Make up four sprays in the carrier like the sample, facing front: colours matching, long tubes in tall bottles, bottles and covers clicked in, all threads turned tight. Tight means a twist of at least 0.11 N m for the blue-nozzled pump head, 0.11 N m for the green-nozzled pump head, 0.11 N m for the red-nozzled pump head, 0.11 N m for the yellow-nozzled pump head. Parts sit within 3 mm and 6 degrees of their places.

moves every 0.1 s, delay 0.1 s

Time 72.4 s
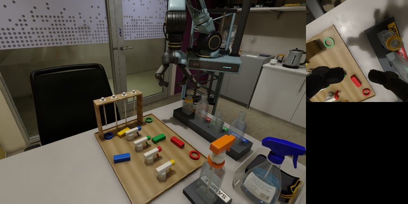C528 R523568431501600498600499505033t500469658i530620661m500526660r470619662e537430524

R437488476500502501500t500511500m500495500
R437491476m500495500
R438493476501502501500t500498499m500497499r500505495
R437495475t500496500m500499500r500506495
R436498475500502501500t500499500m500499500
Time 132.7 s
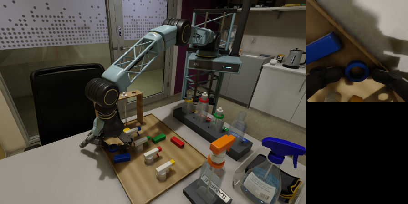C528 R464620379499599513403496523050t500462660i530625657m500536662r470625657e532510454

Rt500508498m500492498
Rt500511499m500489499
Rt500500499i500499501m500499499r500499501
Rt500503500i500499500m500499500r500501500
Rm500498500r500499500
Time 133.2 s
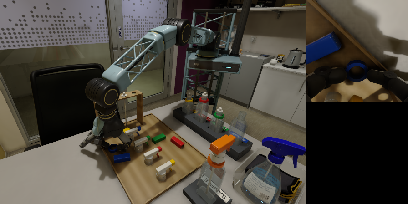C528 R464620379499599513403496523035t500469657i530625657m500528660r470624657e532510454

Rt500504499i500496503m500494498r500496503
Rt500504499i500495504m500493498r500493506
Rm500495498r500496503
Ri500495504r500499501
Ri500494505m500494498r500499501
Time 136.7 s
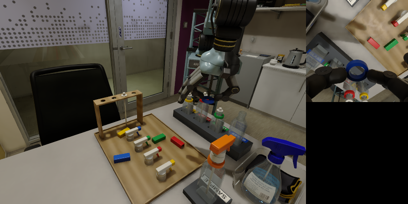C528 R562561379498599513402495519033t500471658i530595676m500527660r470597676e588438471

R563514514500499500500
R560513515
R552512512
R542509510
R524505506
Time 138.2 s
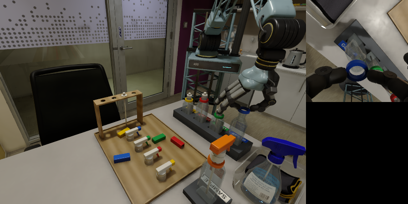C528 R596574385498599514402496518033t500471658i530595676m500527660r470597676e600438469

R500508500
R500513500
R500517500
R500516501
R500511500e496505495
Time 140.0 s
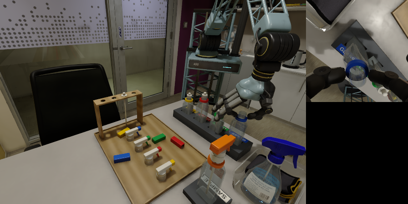C528 R596581385498599514402496518041t500467658i530606671m500531660r470607670e600440467

R500477500i500514489r500513490
R499485500i500512491r500510492
R500494500r500506495
R500500500i500504497r500503497
hold
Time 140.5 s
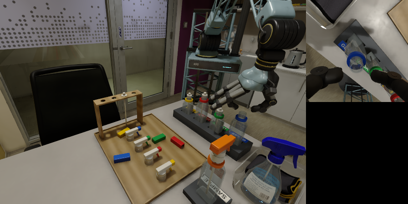C528 R596574385498599514402496518046t500464658i530624657m500534660r470623658e600438470

R498499501r500501499
R490492503
R480485506
R462484511499500500500
R447489515498500500500m500498500
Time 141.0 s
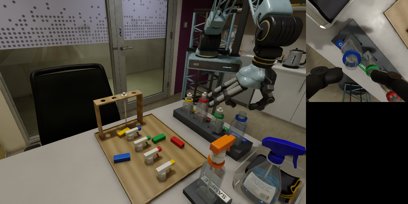C528 R590570387498599514402496518046t500464658i530625657m500534660r470625657e597435473

R437492517498501499500t500504500m500495500
R435495519498501499500t500507500m500491500
R435496518498501500500t500510500m500489500
R436497518498501500500t500511500m500488500e472497513
R435497518498501500500t500511500m500495500e471498513
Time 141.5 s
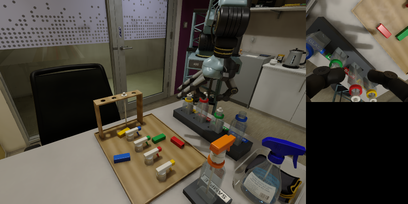C528 R557567395499600510402498520030t500471658i530625657m500525660r470625657e583432480

R434498519498501500500m500495500e472500512
R435497518498500501500t500498499i500499501m500497498r500499501e473501510
R436497518497500501500t500496500i500500499m500498500r500501500
R435497518497501500500t500499500i500500499m500499500
R435498519498501500500t500500499i500501499
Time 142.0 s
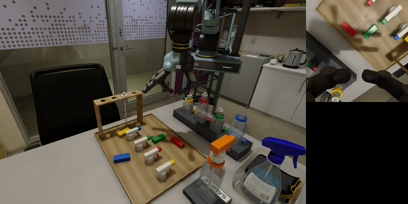C528 R522565404500600505402499520019t500476658i530624658m500518660r470625657e567433486

R435498518498501500500t500504498i500499501m500496498r500498502
R436497517498501501500t500502500i500501500m500499500r500500499
R435497518498501501500t500501500i500499501m500499500
R437498517497501500500t500503500i500497503m500497499r500499501
R444498516t500502501i500499500m500501501r500505496
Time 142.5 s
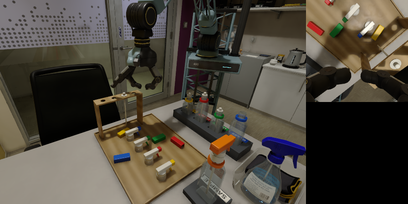C528 R488564413500600502402500522015t500478657i530624657m500517660r470621660e551438489

R455498513t500502500i500501499r500505496
R476498507499500501500
R492499502r500501499
Rm500501500
hold
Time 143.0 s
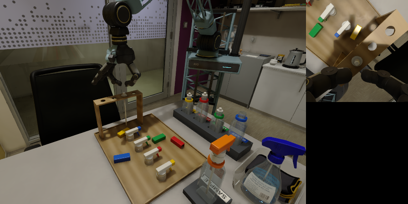C528 R472563417500600500403500522014t500480658i530625656m500517660r470625657e545441490

R500503500
R500515501e494505499
R501529501
R500531500
R500522500
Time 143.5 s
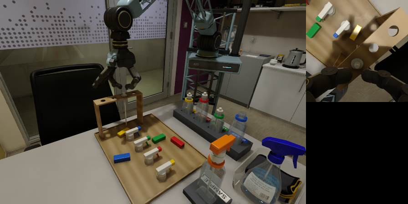C528 R472572417500600500403500522014t500480658i530625656m500518660r470625657e543445488

R500509500
hold
R500501500
Rt500503500m500497500
Rt500505500m500495500
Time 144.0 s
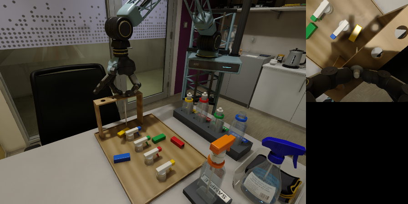C528 R472575417500600500403500522014t500480658i530625657m500517660r470625657e542446487

hold
Rt500499501m500496501
Rt500500499i500499501m500498499r500499501
Rt500502498i500493506m500495497r500496504
Rt500505497m500493496r500493506
Ri500493506r500491507
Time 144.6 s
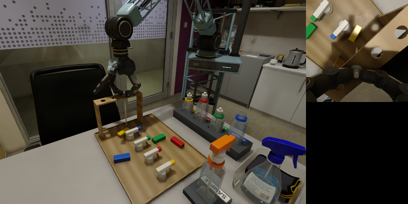C528 R472575417500600500403500522008t500482657i530622659m500513659r470623659e542446487

Rt500505498i500492506m500493497r500490508
Ri500492506r500493505
Rt500505498i500492506r500497502
Ri500492505r500498501
Ri500492505r500497502
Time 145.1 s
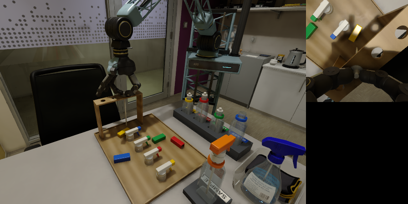C528 R472575417500600500403500522006t500483657i530611668m500513659r470609669e542446487

R500491500i500493505r500496503
R500474500i500492504r500495503
R501455500i500495503r500498501
R500441500i500500499r500501499
R500435500i500498500r500499500
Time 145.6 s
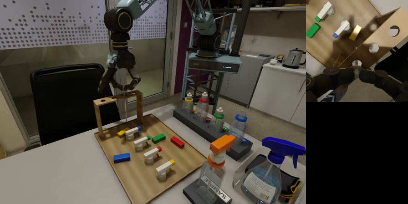C528 R472562417500600500403500523006t500483657i530600674m500513659r470604672e546440491

R500434500
R500439500i500495502r500496502
R500448499i500495502r500495502
R507461498
R519474495r500496502
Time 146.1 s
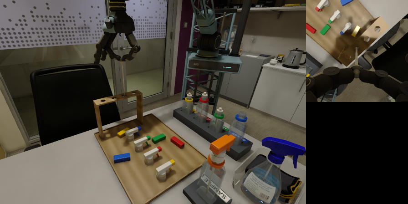C528 R472531417500600500403500523006t500483657i530596675m500513659r470600674e553432497

R535485490r500495502e517488506
R550493486
R560497483500499500500
R564499482
R564500482
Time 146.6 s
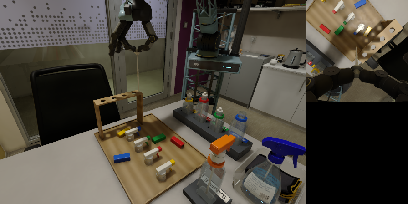C528 R496525411500600499402500522006t500483657i530595676m500513659r470595676e566425500

R563502483501499499500
R564502483
R564502482t500505498m500493497
R564501482500499500500
R564502482
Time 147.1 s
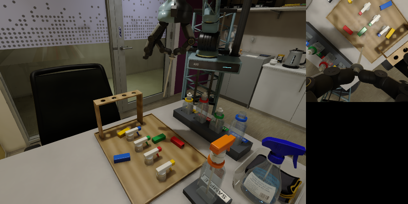C528 R530526402500600500402500521004t500484657i530595676m500512659r470595676e580420501

R564502483
R563502483500499499500
R563502482e515499497
R563502482
R563502483500499500500
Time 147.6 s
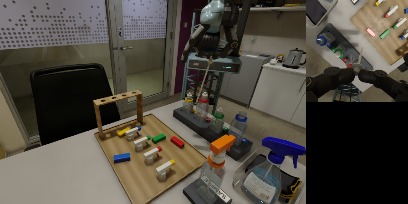C528 R564527394500600500402500519004t500484658i530595676m500512659r470595676e590419499

R564501483
R559501484500499499500
R549502486
R533501490
R516500496
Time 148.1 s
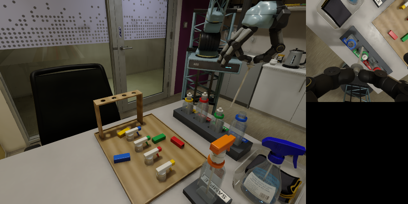C528 R594528386500600500402500518004t500484658i530594676m500512659r470595676e598420495

hold
hold
hold
hold
R499503500499500493500
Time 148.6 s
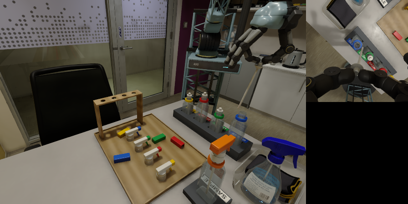C528 R596528386500600500402500518004t500484658i530594676m500512659r470595676e598420495

R498506500498500487500
R496508500498500490500
R499509500
R502512500
R500516500
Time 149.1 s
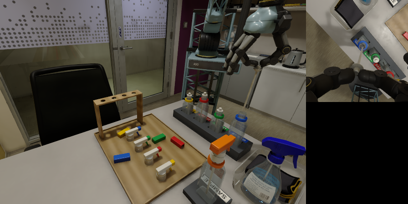C528 R596532385512599498402512518004t500484658i530594676m500512659r470595676e594421494

R499523501
R500530500
R500540500
R499546500
R500549501e492513481
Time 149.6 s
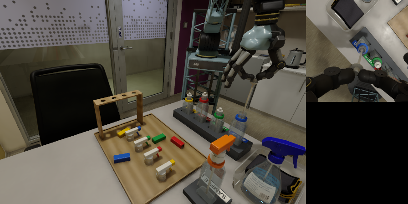C528 R595548385512599499402512518004t500484658i530594676m500512659r470595676e593425487

R501548500
R500543500
R500536500
R500526501
R499518501
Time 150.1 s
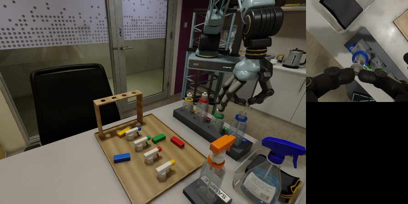C528 R596571385512599499402512518004t500484658i530594676m500512659r470595676e590432478

R499512500
R500508500
R500504500
hold
hold
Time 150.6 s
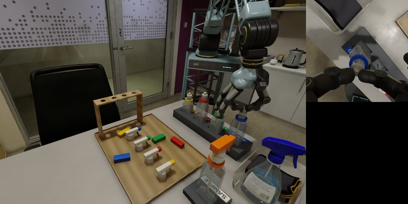C528 R595575385512599498402512518004t500484658i530594676m500512659r470595676e590433476

Rt500503499m500496499
R500502500t500500501m500499500
Rt500499500m500501500
hold
R500501501t500498500m500501500
R500499501t500498500i500502499m500502500r500502499
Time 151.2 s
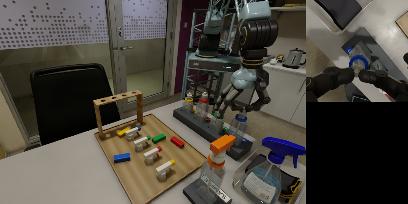C528 R595575385512599498402512518007t500483658i530594676m500513659r470595676e590433476

R500497500t500494500i500504498m500506500r500504498
R500495500t500493500i500517491m500508501r500515492
R500491500t500495500i500520489r500520488
R500489500t500498500i500517490r500520488
R500493500i500514490m500501500r500516489
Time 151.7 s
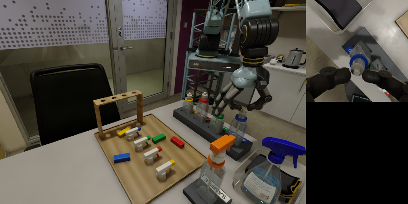C528 R595573385512599498402512518020t500477658i530611667m500520660r470610668e590432478

Ri500510492r500510492
Ri500508493r500506495
Ri500505496
Rt500500501m500501501
Rt500492508i500496503m500508507r500495503
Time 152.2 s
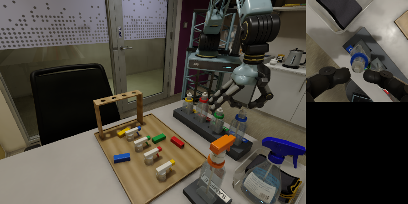C528 R595572385512599498402512518021t500477658i530624657m500521660r470625657e590432478

Rt500474518i500484511m500529518r500485511
Rt500449520i500475517m500547519r500474517
Rt500442512i500472516m500555511r500472516
Rt500452502
Rt500471497m500521499r500488506
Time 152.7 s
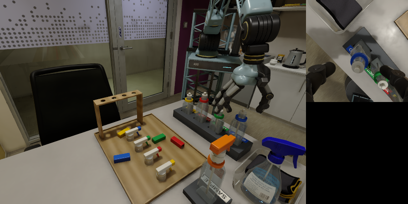C528 R595572385512599498402512518121t500428680i530598674m500572681r470598675e590432478

Rt500487497m500512498
Ri500498501
R500499500t500501499i500496501m500500499r500497500
R498496500500499500500t500504500i500493501m500494500r500494500
R495493500500497500500t500507500i500491501m500490500r500492500
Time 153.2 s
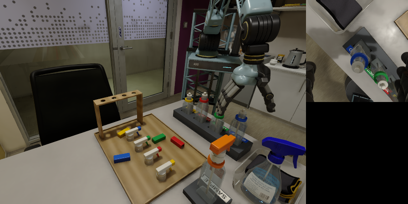C528 R595571385512599498402512518152t500409676i530589678m500587678r470589678e590432478

R490492500500494500500t500509500i500490500m500489500r500491500
R485494500500491500500t500510499i500490499m500490499r500490499
R481496499501487501500t500509499i500490499m500490499r500489499
R478497499501485501500t500507499i500490499m500490499r500489499
R475498499501483501500t500507500i500490500m500489500r500490500
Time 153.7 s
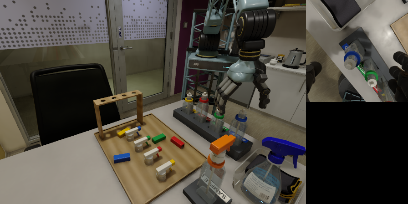C528 R588568385511599501401511502125t500422676i530573678m500571678r470573678e586432479

R473499500501482501500t500507500i500489500m500489500r500489500
R474500500501482502500t500508500i500489501m500488501r500489501
R476500499500483502500t500509499i500488500m500488500r500488500
R480501500500486501500t500509499i500488500m500488500r500488500
R482501499500488501500t500509500i500489500m500488500r500488500
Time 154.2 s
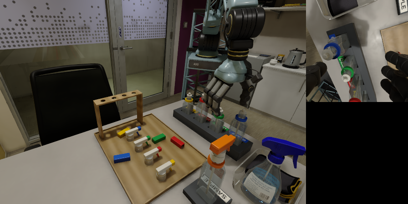C528 R575568385508600505405509471098t500433676i530557678m500554678r470557678e579435477

R485501499500490501500t500509500i500489500m500488500r500488500
R487501500500491501500t500510500i500489500m500488500r500488500
R486501500500491501500t500511500i500488500m500488500r500488500e490504500
R484501500500489501500t500511500i500488500m500488500r500488500
R480502499500487501500t500511500i500488500m500488500r500488500
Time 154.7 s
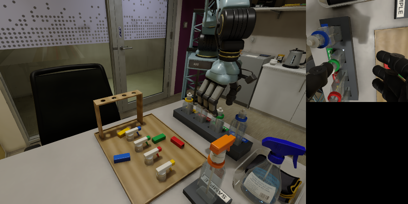C528 R567569384505600506412508453068t500445676i530541678m500537678r470540678e574437477

R477503499500485501500t500511500i500488500m500495500r500488500
R474504500500483502500t500512500i500495500m500495500r500495500
R473504500500481502500t500512500i500495500r500495500
R473505500499481502500t500512500i500497500r500498500
R472507500499481502500t500512500
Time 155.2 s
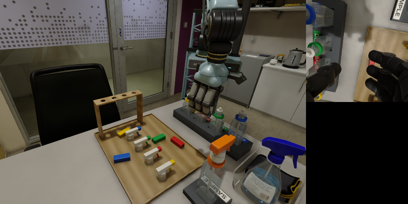C528 R554570384501600507430506429043t500461676i530529678m500528678r470528678e567440476

R472507500499482502500t500502500i500498500m500498500r500498500
R474507499499482501500t500501500m500499500r500499500
R473507499499482501500t500502500
R473508500499482502500i500499500
R473509500499482502500t500506498i500498499m500498499r500498499
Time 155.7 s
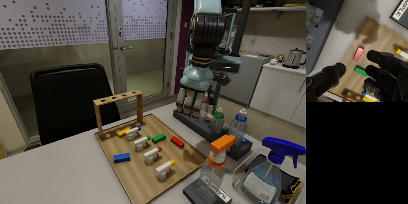C528 R539574383496600505458503409035t500468676i530526678m500526678r470526678e559444476

R474509500499482501500t500502500i500501500m500501500r500501500
R473510500499482501500t500502500i500501500m500501500r500501500
R473511500498482501500e480508504
R475510500498483501500e479509505
R474511500498483501500
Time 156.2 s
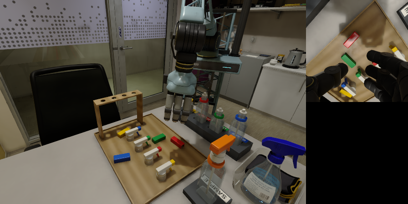C528 R525580383493600501490501401032t500471676i530526678m500526678r470526678e549449477

R475512500498483501500
R475512500499483501500
R475512500499483501500
R474513500498483501500
R475513500498483501500
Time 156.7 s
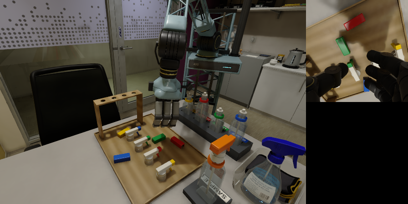C528 R512586382492600497521499402032t500471676i530526678m500527678r470526678e539455479

R475514500498484500500
R476515500498484500500
R477515501498485500500
R481513500498487501500
R485513499499490500500
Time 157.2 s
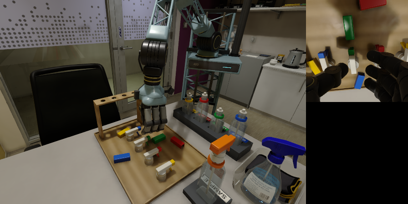C528 R499594382493599492549496413032t500471676i530526678m500527678r470526678e529463482

R490512500499493500500
R493511501499496500500
R497506501
R499502500
hold
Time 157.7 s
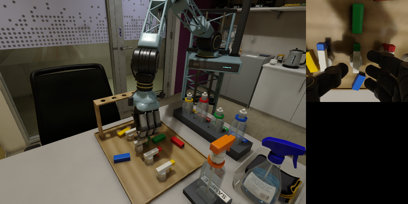C528 R495599382494599490556495418032t500471676i530526678m500527678r470526678e525467482

hold
R500515499500499500500
R499528499
R499530499e493518492
R500519500e495512495
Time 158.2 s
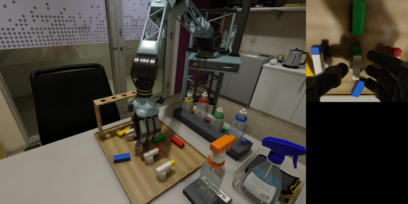C528 R495608381495599490557495418032t500471676i530526678m500527678r470526678e524472480

R501509500e498506498
hold
hold
Rt500501500i500499500m500499500r500499500
R500500500t500505500i500495500m500496500r500496500
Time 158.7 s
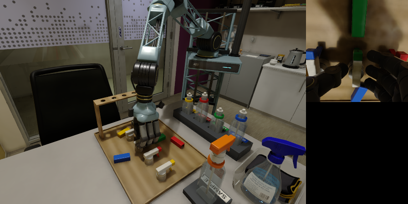C528 R495610381494599490557495418031t500471676i530526678m500526678r470526678e523473479

hold
Ri500495500m500496500r500496500
Rt500504500i500495500m500496500r500496500
Rt500504500i500495500m500496500r500496500
Rt500504500i500495500m500496500r500496500
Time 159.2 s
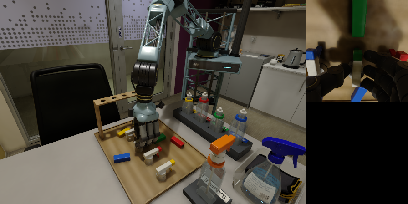C528 R495610381494599490557495418020t500477676i530519678m500521678r470521678e523473479

Rt500504500i500495500m500496500r500496500
Rt500504500i500495500m500496500r500496500
Rt500501500i500495500m500496500r500496500
Rt500499500i500500499m500495500r500501500
Rt500501500i500499500m500501500r500499500
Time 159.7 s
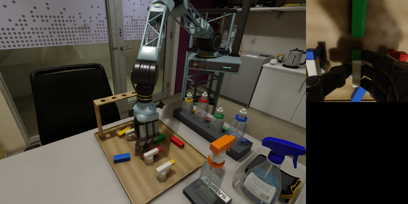C528 R495610381494599490557495418013t500479676i530515678m500516678r470517678e523473479

Rt500511496i500495498m500497498r500495498
Rt500521491i500489496m500492496r500489496
Rt500527487i500485494m500487495r500486495
Rm500487495r500486495
Rt500524488
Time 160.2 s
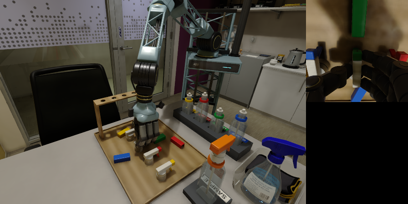C528 R495610381494599490557495418010t500482675i530514678m500516677r470516678e523473479

hold
Ri500485494
R500497500
R500483500
R501467500
R504462501
R510467503501499500500
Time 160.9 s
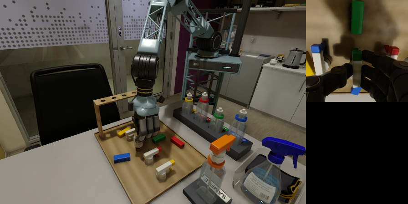C528 R496599381494599490557495418010t500482675i530514678m500516677r470517678e525467482

R524470505501497500500
R539468508500495500500
R550467511500495500500
R553469512501495500500e523466514
R555473511501494500500
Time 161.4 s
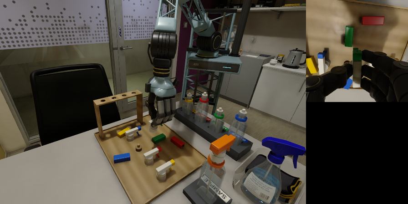C528 R516583386494599489563495423010t500482675i530514678m500516677r470517678e535450489

R556476511500494500500
R558478512500494499500
R560481512501494499500
R559484512501494499500
R560487512501494499500
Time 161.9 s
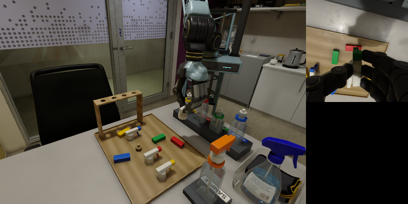C528 R546572393495599489571495430010t500482675i530514678m500516677r470517678e550435495

R561488513501493499500e523483506
R561490513501493500500e522485506
R560491512500494500500e523486504
R559492512500494499500t500523489i500484493r500486494e523488503
R551494510500495499500
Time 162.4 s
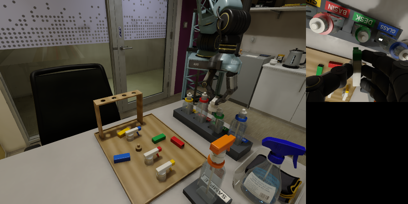C528 R578567400497599488579496439010t500482675i530514678m500516677r470517678e563427498

R541496508501496499500
R523498505501497499500
hold
R499500500
hold
